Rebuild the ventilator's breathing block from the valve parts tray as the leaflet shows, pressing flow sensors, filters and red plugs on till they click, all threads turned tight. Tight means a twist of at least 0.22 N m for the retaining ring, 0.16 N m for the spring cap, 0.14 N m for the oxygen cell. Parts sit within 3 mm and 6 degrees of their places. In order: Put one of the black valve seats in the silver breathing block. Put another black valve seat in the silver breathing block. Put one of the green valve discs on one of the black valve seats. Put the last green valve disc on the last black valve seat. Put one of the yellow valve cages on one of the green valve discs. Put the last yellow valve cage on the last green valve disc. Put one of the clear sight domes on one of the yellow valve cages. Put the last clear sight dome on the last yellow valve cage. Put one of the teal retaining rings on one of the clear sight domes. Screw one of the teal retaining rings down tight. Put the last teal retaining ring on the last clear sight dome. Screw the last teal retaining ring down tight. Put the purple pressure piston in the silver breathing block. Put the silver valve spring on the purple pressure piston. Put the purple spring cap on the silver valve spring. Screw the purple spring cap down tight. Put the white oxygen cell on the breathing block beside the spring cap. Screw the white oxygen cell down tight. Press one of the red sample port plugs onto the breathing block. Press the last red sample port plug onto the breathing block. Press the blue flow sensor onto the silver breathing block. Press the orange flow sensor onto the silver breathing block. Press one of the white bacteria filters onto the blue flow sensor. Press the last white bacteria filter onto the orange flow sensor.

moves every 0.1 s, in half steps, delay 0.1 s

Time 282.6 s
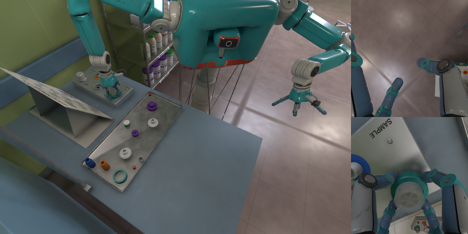C554 R417662412499600500451500413049t500469623i532500623m500531623r469500623e423537412 L641642371533592480441503419035t500525624i596500608m500476623r404500608e685593421

R497498504500610498500
R497498504500610500500
R499498504500610500500
R497498504500608500500
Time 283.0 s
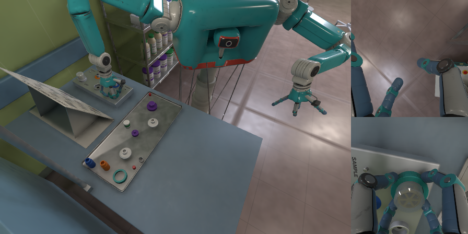C554 R417663412500600500403500477049t500468623i532500623m500531623r469500623e422537414 L641642371533592480441503419035t500525624i596500608m500476623r404500608e685593421

R497498504500610498500e501502496
R497498504500610498500
R498498502502624498500t500512496i482500494m500483494r517500494
R498498502502626500500t500504499i494500499m500494499r506500499
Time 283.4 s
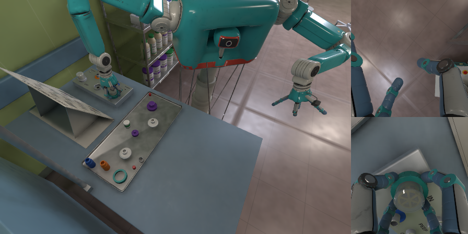C554 R417663412500600500413500550049t500468623i532500623m500531623r469500623e422537414 L641642371533592480441503419035t500525624i596500608m500476623r404500608e685592421

R497498504500608500500t500499500i501500500m500501500r499500500
R497498504500566500500t500498500i502500500m500502500r498500500
R500498502500518500500t500498500i503500500m500503500r497500500
R500498502500462500500t500497500i504500500m500504500r497500500
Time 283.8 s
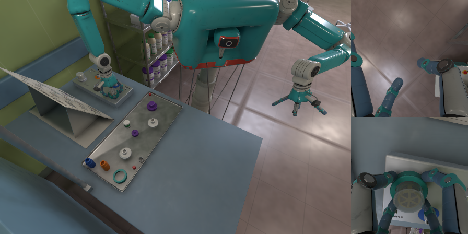C554 R417663413500600500461500592054t500465623i534500623m500533623r466500623e422537414 L641642371533592480441503419035t500525624i596500608m500476623r404500608e685592421

R500498500500416500500t500496500i504500500m500505500r496500500e504502489
R500498500498396500500t500496500i504500500
R500498500498390500500t500498500m500503500r497500500
R500498500498392502500
